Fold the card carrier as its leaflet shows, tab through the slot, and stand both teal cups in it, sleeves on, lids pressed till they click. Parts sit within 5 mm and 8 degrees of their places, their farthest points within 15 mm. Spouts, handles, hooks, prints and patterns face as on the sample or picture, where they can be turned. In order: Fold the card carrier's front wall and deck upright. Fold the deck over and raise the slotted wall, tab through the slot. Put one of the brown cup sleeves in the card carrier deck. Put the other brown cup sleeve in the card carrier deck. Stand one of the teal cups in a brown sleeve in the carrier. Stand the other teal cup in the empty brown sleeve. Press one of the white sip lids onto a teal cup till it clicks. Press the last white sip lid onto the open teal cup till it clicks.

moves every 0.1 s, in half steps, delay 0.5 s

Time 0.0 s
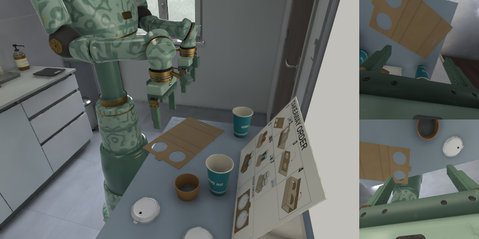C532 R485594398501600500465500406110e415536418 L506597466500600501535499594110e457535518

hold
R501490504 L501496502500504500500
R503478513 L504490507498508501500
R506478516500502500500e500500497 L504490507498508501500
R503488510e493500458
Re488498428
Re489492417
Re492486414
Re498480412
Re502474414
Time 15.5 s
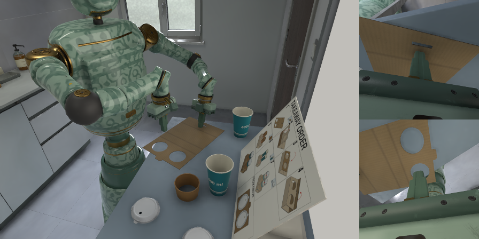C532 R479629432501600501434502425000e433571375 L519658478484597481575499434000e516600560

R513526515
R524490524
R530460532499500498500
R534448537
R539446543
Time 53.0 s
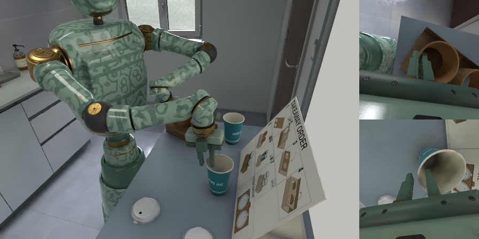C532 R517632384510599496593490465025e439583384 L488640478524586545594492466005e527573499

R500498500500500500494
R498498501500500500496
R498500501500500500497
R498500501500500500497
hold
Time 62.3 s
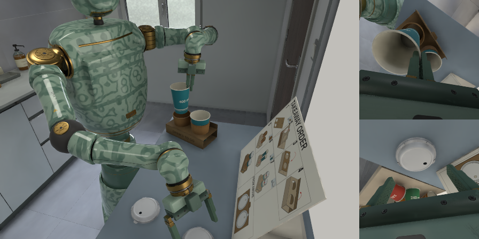C532 R506645331531587462578500563110e419589371 L506605473490599500599510498004e534562541

hold
hold
hold
R500498503
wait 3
R500500500500506500500 L500508500
R498498501500512500500 L500520500
R500500506500520500500 L502538499498500501500
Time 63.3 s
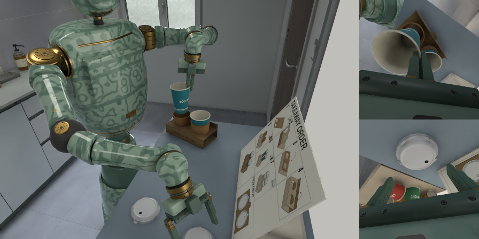C532 R506645331531587462577500564110e419589371 L506605473490599500599510498004e534562541

R500506506500524500500 L502552499
R498520504498518501500 L500564500
R498530501500512500500 L500568500
R497538500 L498568501e488552505
R498538501 L498564501
R498530501 L498554501
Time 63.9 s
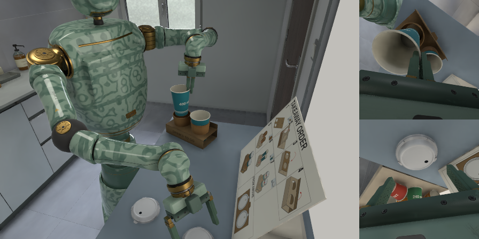C532 R506645331528587460582500557110e421589372 L506609473489599500599511498004e534565541

R498520501500500500494 L500540500
L500528500
R500502500500500500494 L499518498
R500500500
R500500500500500500494 L498504501500500500521
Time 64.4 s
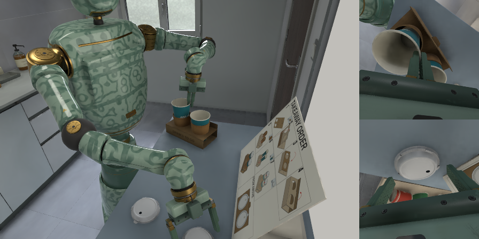C532 R506653331524587457587500549110e425591376 L507627473489599500599511498004e532577542

hold
R500498500500500500494 L500502500
hold
hold
hold
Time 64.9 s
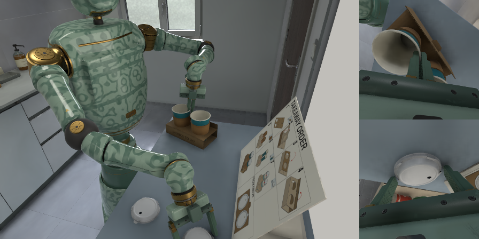C532 R506656332524587457587500549098e426592377 L507633473489599500599511498004e530581543

R498492501 L500488500
R500482506500498500500 L501476502
R500466521500496500500 L505460509
R501456544501492502500 L513450521
R503452571501486502500 L531452542
R506456595503482503500 L546464563
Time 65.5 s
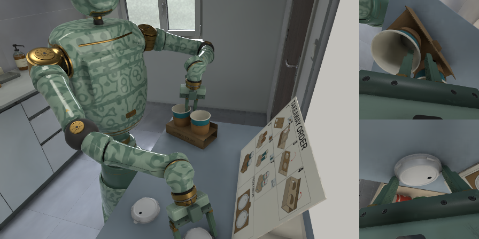C532 R506656332524587457587500549092e426592377 L507634473489599500599511498025e530581543

R506460608503480503500 L559484578
R506462614503480503500 L566500586
R506464614503478503500 L567510587
R506464614503478503500 L563514583
R506462614504478502500 L549512566499500498500
